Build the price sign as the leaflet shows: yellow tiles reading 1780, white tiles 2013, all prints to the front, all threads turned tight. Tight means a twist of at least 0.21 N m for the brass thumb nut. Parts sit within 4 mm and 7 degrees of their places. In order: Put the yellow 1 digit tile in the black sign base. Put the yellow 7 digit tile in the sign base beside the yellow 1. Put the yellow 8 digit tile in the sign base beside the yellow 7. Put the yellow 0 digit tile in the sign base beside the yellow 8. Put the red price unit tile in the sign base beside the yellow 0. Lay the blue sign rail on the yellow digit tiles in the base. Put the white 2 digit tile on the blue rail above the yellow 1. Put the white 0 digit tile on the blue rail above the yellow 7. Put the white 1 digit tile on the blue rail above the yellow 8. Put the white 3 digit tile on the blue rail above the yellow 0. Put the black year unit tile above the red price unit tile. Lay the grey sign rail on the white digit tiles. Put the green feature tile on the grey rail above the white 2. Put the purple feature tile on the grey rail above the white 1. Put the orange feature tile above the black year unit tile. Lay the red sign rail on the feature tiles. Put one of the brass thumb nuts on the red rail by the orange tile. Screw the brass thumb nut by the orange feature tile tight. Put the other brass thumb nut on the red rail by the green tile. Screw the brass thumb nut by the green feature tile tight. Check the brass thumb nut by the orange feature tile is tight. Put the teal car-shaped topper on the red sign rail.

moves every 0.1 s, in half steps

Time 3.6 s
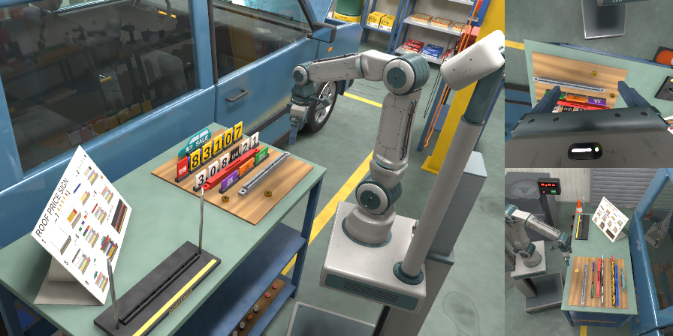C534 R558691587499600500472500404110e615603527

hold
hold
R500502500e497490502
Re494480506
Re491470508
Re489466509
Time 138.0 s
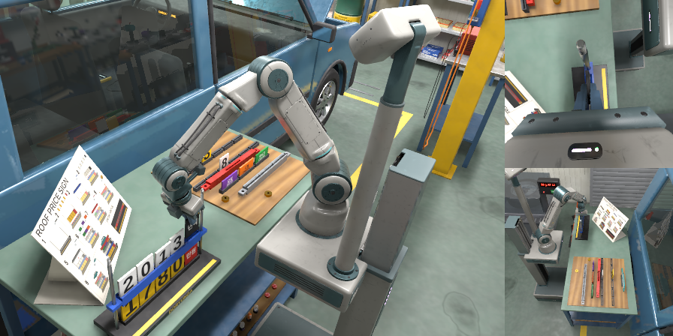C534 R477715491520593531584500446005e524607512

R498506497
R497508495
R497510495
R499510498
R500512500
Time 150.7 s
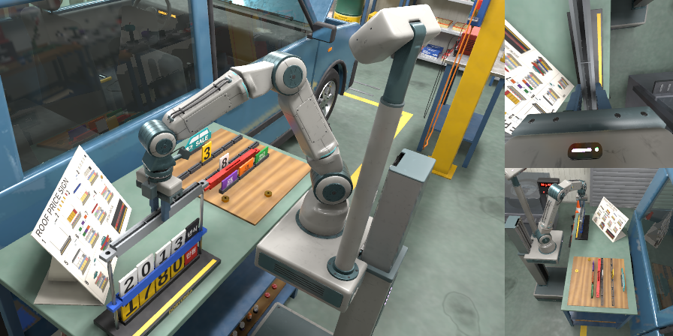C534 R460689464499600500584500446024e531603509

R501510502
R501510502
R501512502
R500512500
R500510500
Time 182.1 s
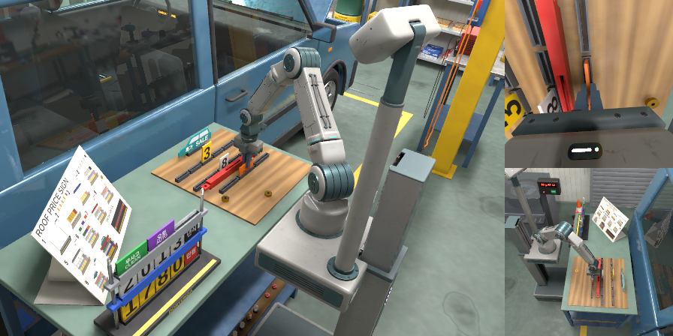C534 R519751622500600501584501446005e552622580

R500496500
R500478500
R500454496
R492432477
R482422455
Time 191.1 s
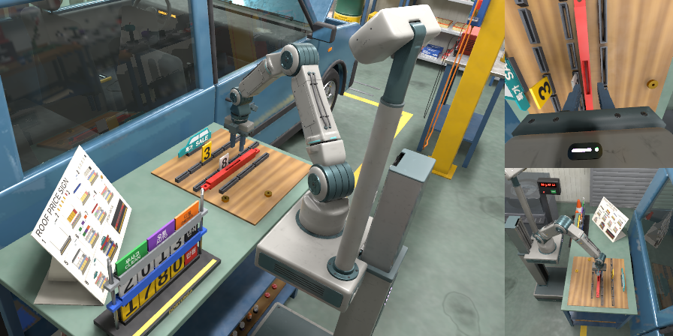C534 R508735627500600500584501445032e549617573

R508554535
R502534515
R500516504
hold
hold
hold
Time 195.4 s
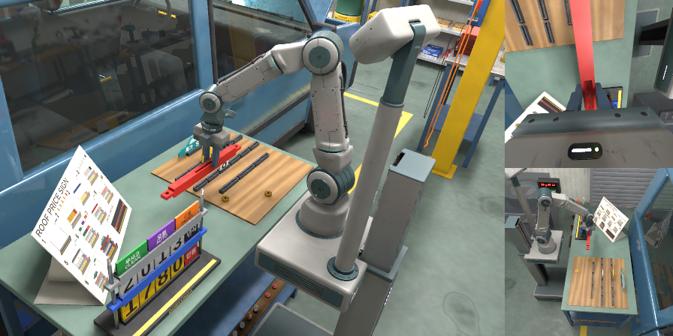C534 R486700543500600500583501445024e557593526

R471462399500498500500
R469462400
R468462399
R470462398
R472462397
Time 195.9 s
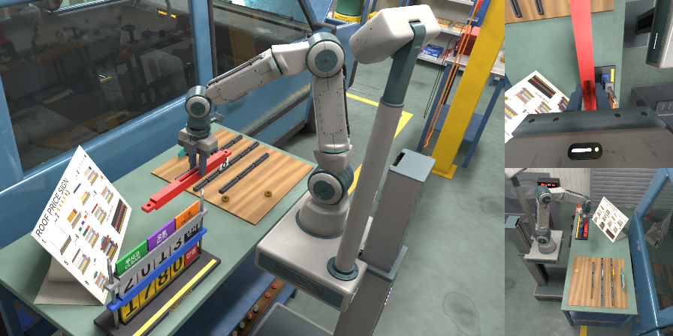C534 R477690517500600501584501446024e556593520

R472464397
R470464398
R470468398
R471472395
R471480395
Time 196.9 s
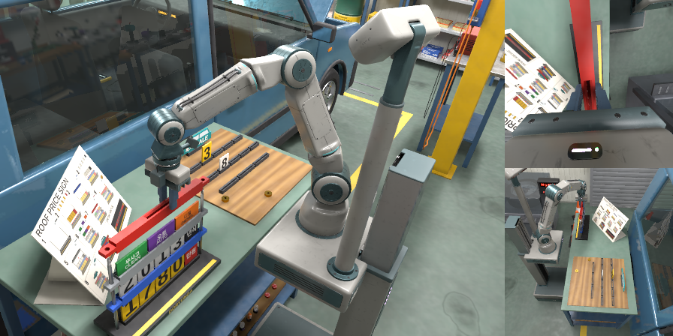C534 R464685471500600500584500446024e536600513

hold
hold
hold
hold
hold
R501504502
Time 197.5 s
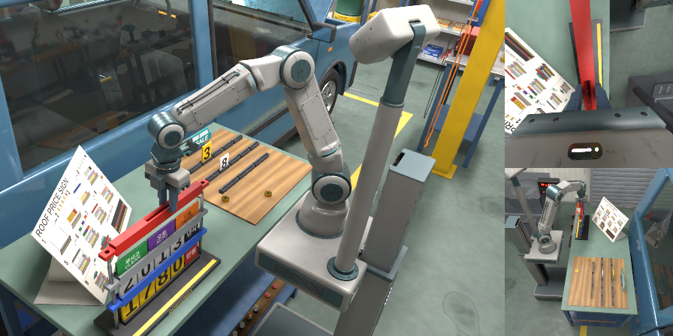C534 R464687471500600500584500446024e536600513

R501508502
R501510502
R500510500
R500510500
R500510500
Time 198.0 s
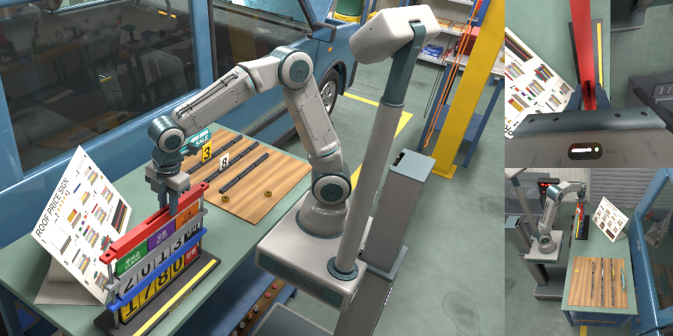C534 R464690471500600500584500446024e535600513

R500510500
R500510500
hold
hold
hold
R502508499
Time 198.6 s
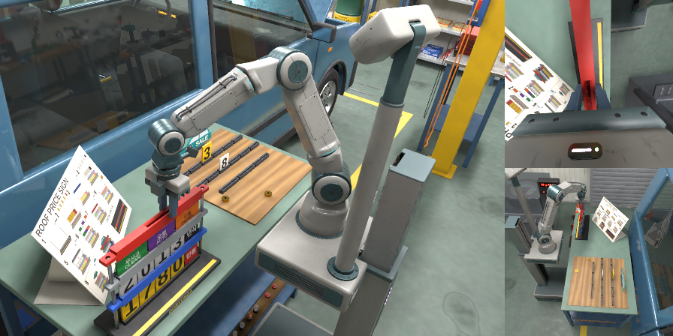C534 R464691471500600500584500446024e534601513

R500516500
R500520500
R500518500
R501516502
R500516500
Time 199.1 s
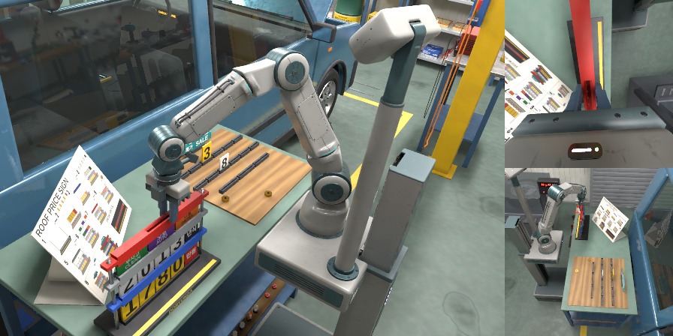C534 R464696471500600500584500446024e533602513

hold
hold
hold
R500502500500498500513
hold
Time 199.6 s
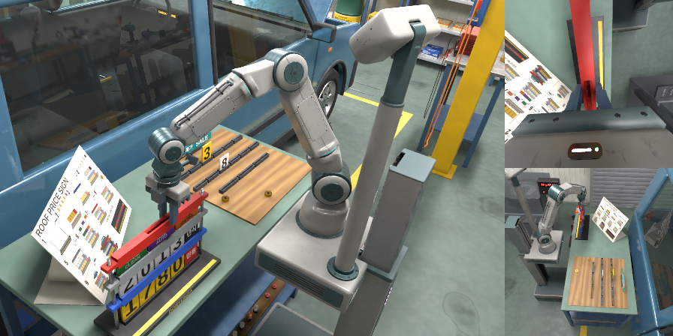C534 R464697471500600500584501446036e532602513

hold
hold
R501496502
R501478502500502500500
R500456504500502500506
R500440521500500500500
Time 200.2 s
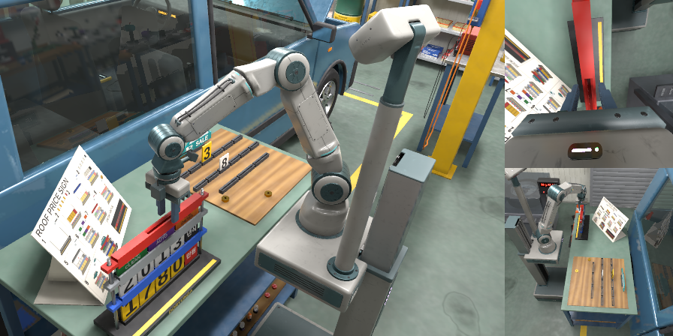C534 R464693471500600500584501446038e534601513

R500438546500496500500
R502460577500488500500
R505488598500482500500
R506512609500478500500
R508524608500474500500
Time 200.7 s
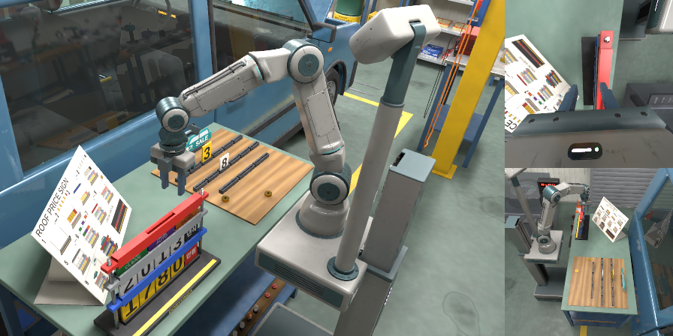C534 R465685488499600500589501454043e543597519

R515536604500472500500
R520542601500472500500
R526548595502472499500
R532554590502472499500
R536558585500470500500
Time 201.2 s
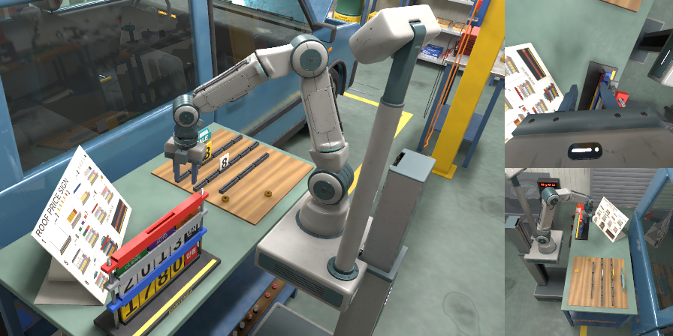C534 R471697516500600500598500480043e547596526

R538558584500470500500
R540560583500470500500
R540562583500470500500
R542562582500472500500
R541562580500472500500
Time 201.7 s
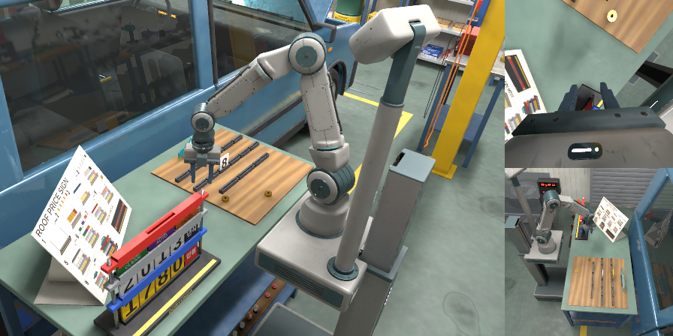C534 R480712536500600500600500504043e548597534

R542564579500474500500
R541564580503474501500
R540564579503476501500
R541566576500478500500
R540570574500480500500
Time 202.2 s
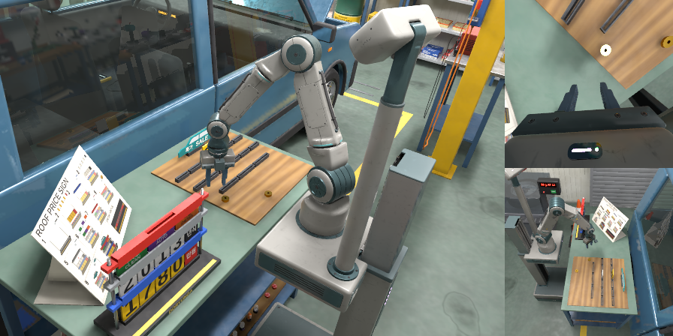C534 R492730558499600500596500529043e546603548

R539574572500482500500
R533576562500488500500
R526574550500494500500
R516562532
R510546517503498501500
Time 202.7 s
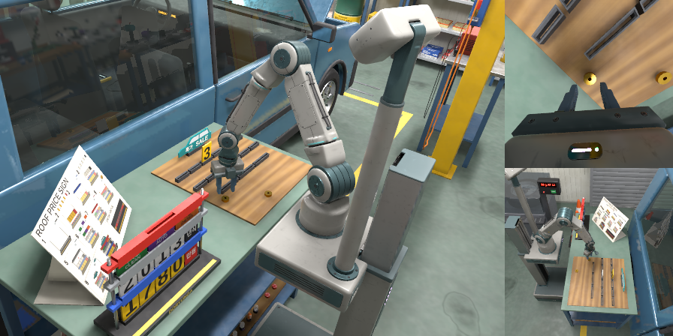C534 R500748572500600500593500538043e540613563

R504524507
hold
hold
hold
R497512499
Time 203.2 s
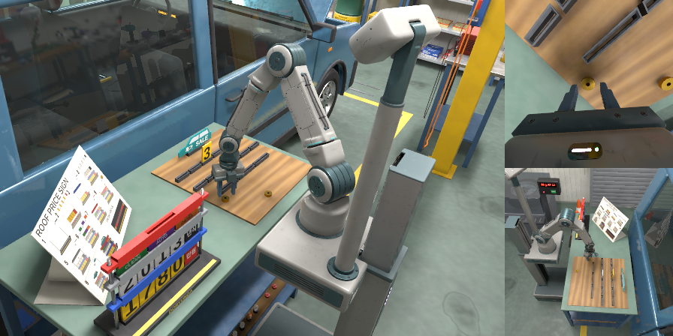C534 R500752574499600501592500538043e538615563

R496524497
R497526499
R498520501
R500512500
hold
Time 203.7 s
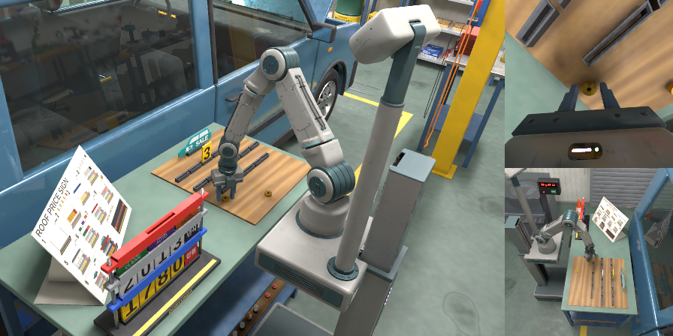C534 R500757574499600501592500538043e534618565

hold
R500500500500500500460
R500500500500500500460
R500500500500500500462
hold
R500496500
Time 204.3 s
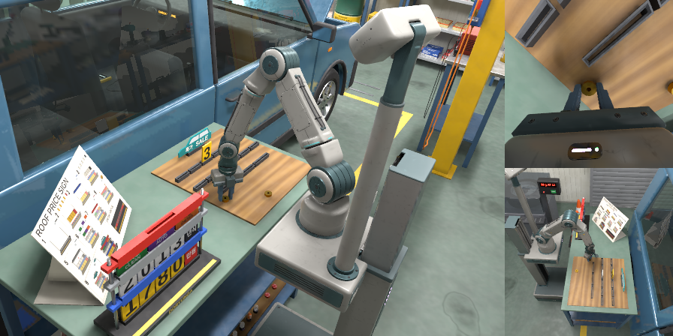C534 R500757574499600501592500538029e533618565

R501478497
R499456494
R497432479500496500500
R493416463499490498500
R490410446499480498500
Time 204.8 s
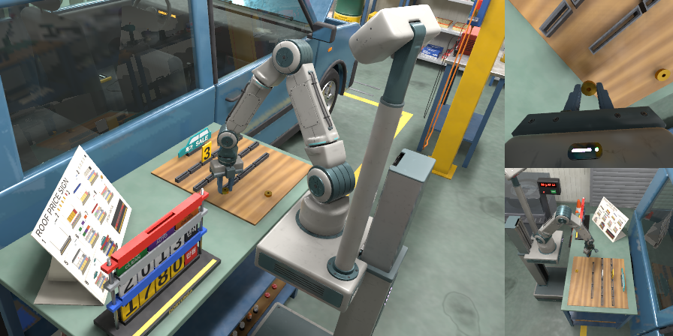C534 R499742568500600501590500543029e542610559

R487412436500474500500
R486414430498468501500
R486416425497466499500
R485418424499464498500
R483420425500462500500
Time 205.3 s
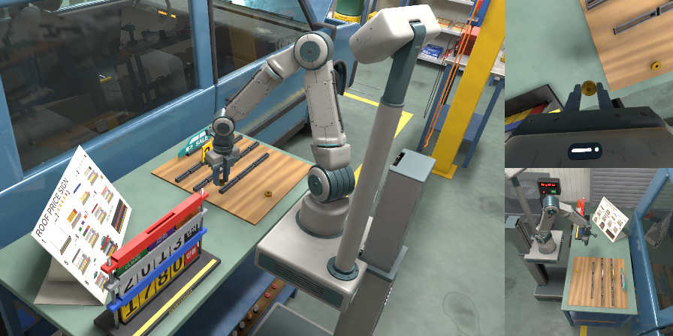C534 R495720549500600501574499568029e554598544

R483422425500462500500
R484424426498462501500
R484428426497460499500
R484428426499460498500
R483428425500462500500
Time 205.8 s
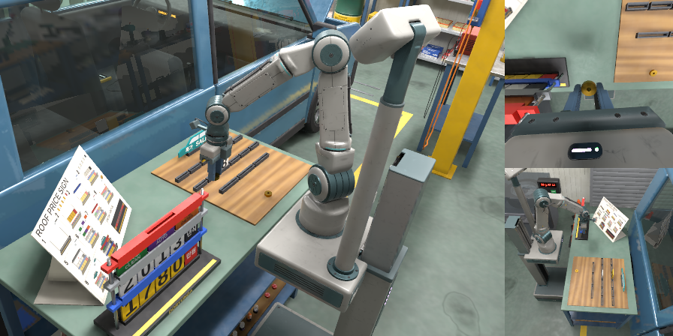C534 R491701530500600501546499589029e562593528

R484428422500462500500
R483428418500462500500
R481434414499462498500
R480450412497466499500
R481472417498472501500
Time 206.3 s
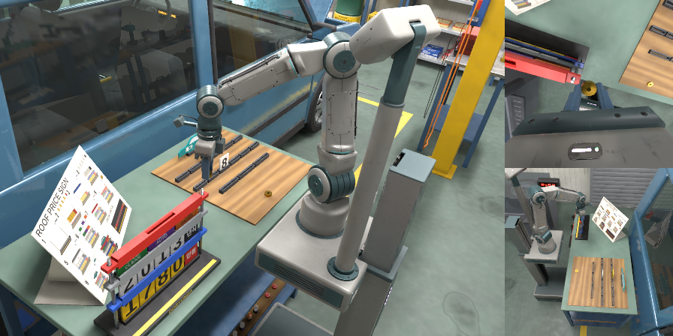C534 R486685508500600501515499599029e566591518

R484500440498484501500
R489520465500494500500
R495520487
hold
R502500499
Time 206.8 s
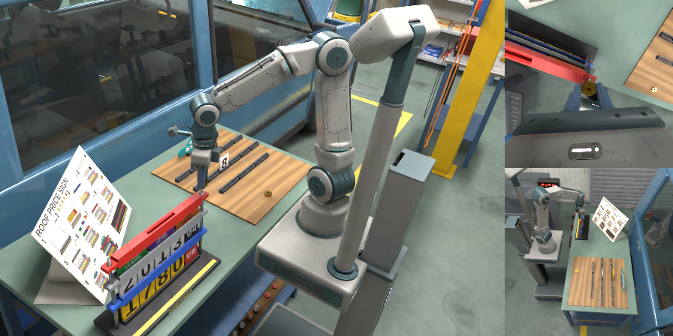C534 R484688501500600501510499600029e561592522

hold
R498502501
R498506501
R500508500
R500510500
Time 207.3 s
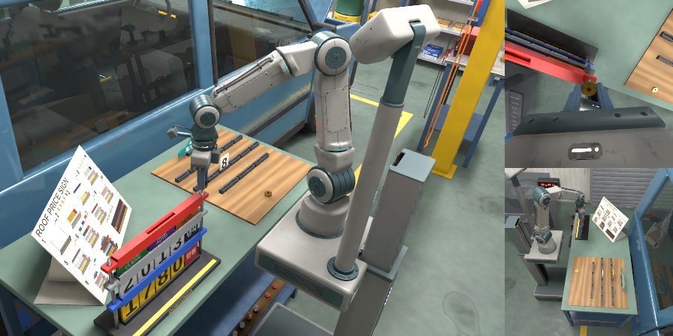C534 R484689501500600501510499599029e560592523

R500512500
R498512501
R500512500
R500512500
R500512500
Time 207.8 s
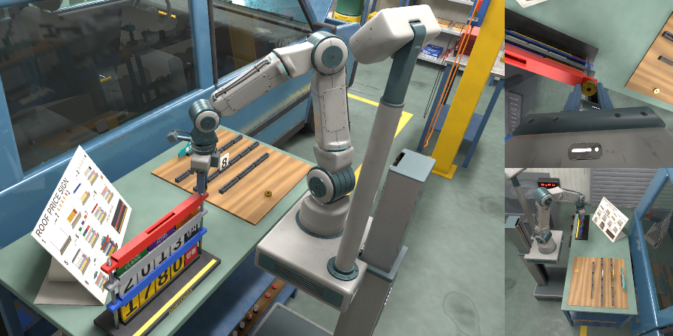C534 R484692501500600501510499599029e558593525

R500512500
R500508500
hold
R500500500
hold
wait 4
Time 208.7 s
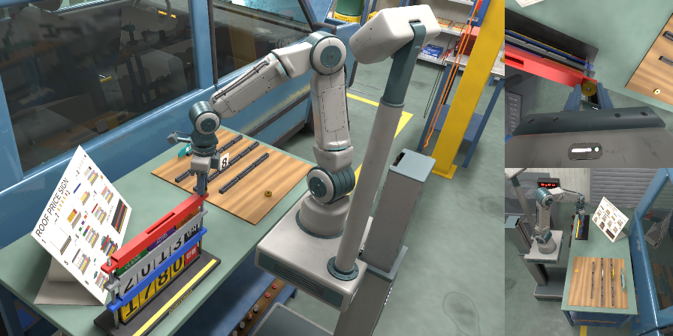C534 R484693501500600501510499600029e557593525

R500500500500546500500
R500500500500590500500
R500500500500612500500
R499502498500612500500
R499502498500614500500
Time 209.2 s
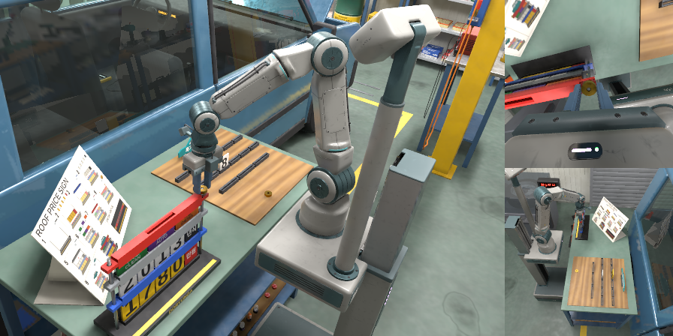C534 R484693501500600501572500569029e558593522

R499502498500614500500
R499502498500614500500
R499502498501614502500
R499502498501614502500
R499502498500614500500
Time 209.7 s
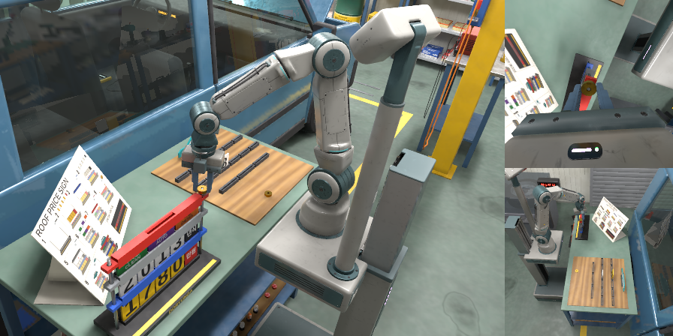C534 R484693501500600501597501474029e559592519

R499502498498614501500
R499502498499614503500
R499502498501614502500
R499502498500614500500
R497502499500614500500
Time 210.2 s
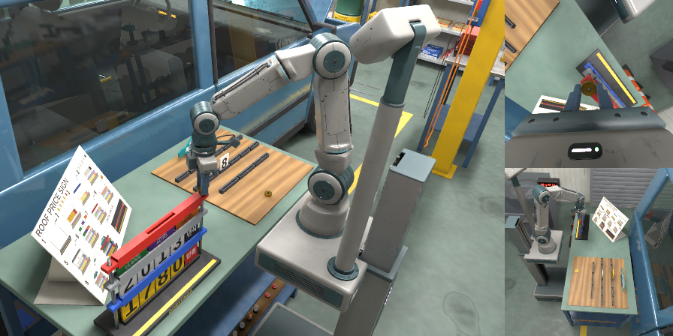C534 R484693501500600500529501404029e559592518

R497502499501614502500
R497502499501614502500
R498502501501614502500
R498502501500614500500
R498502501500614500500
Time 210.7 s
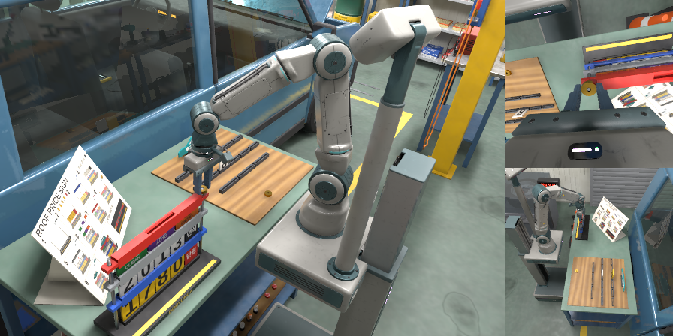C534 R484693501500600500433500426029e559592516

R498502501501614502500
R498502501501614502500
R498502501500614500500
R500502500500614500500
R500502500501614502500
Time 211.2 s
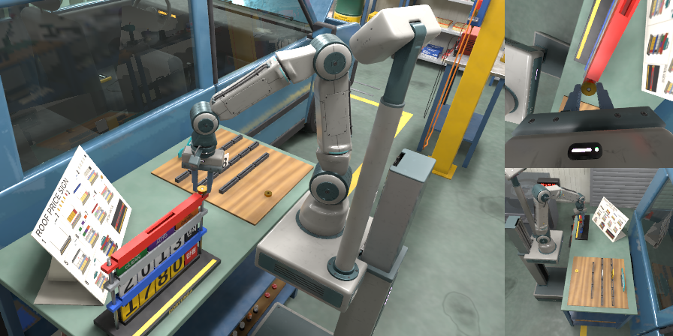C534 R484693501500600500402500518029e559592515

R500502500501614502500
R500502500501614502500
R500502500501606502500
R500502500500568500500
R500502500500528500500
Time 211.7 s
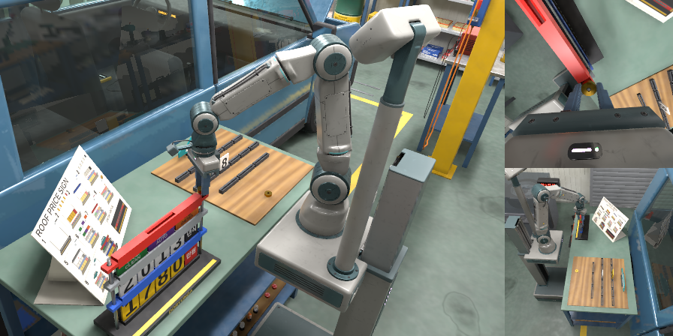C534 R484693501500600500452500588029e559592515

hold
hold
R500502500500498500510
R500502500500498500508
hold
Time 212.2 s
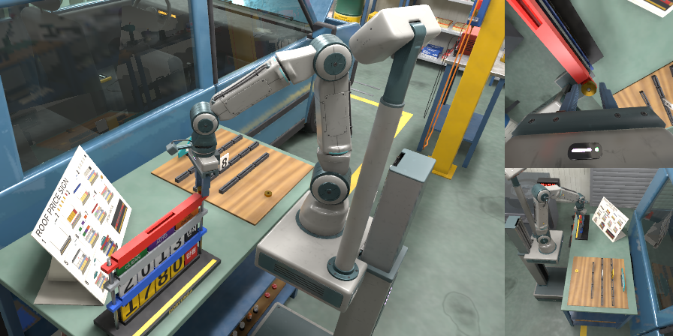C534 R484694501500600500455500589038e559592515

hold
R501500502500492500500
R501500502500456500500
R500500500500418500500
R500500500500396500500
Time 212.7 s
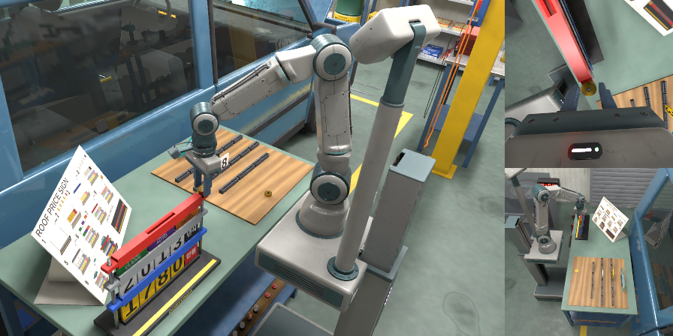C534 R484694501500600501430499572037e559592515

R500498500500390500500
R500498500500390500500
R500500500500390500500
R500500500499390498500e497500511
R500500500499390498500
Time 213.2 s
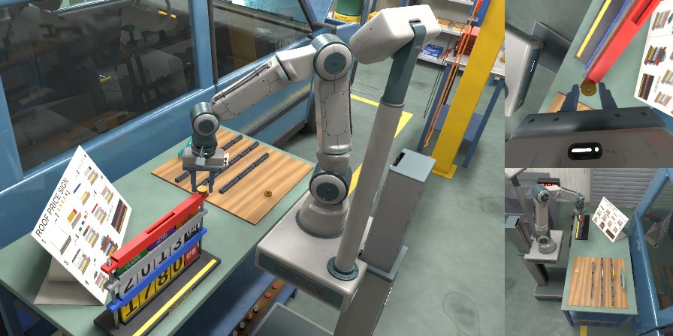C534 R484694501499600501402500482037e559592516

R499500503500392500500
R500500500500390500500
R502498499500390500500
R500498500500390500500
R500500500500392500500
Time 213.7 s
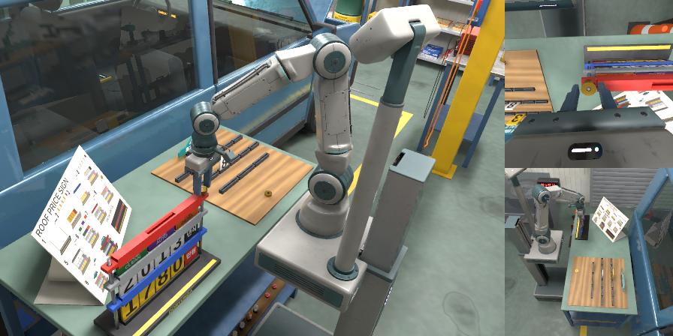C534 R484693501499600501452500413037e559592517

R500500500499392498500
R500500500499390498500
R500498500500390500500
R500498500500390500500
R500500500500390500500
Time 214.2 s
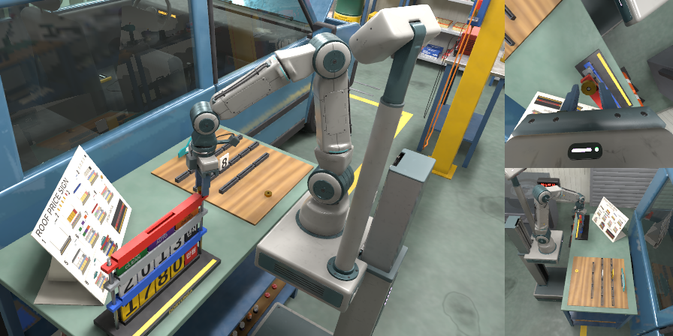C534 R484693501499600500554500416037e559592518

R501500502500390500500
R501500502500390500500
R500498500500392500500
R500500500500392500500
R500500500500390500500
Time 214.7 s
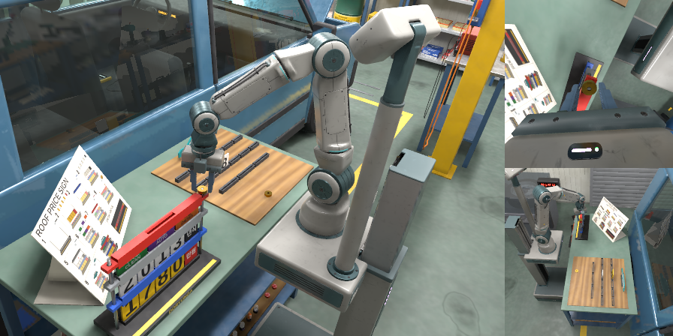C534 R484693501500600500600500498037e559592519

R502500499500390500500e499502514
R500498500500390500500
R499500503500390500500
R500500500500390500500
R502500499500398500500
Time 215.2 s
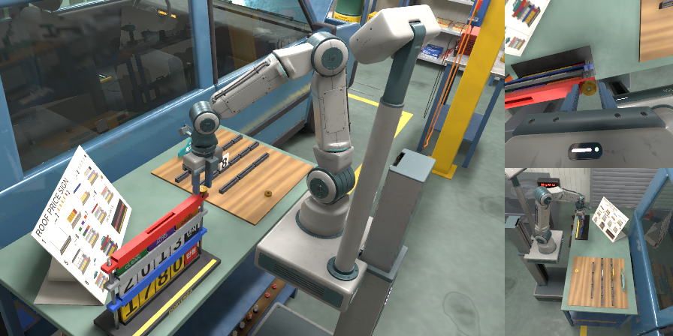C534 R484693501500600501557500582037e558593523

R500498500500434500500
hold
R500500500
R502500499500500500463
hold
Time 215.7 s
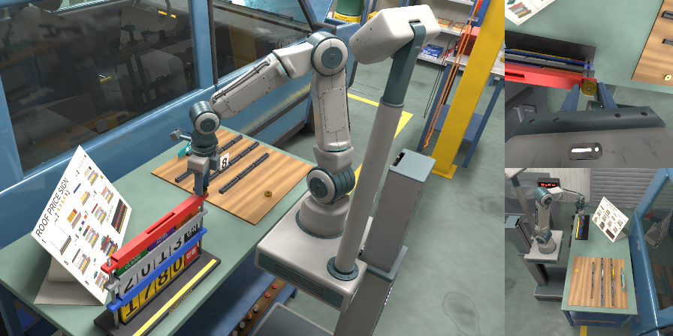C534 R484693501499600501531499595029e558593524

R500500500
hold
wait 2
R500500500500544500500
R500500500500588500500
R500500500500608500500
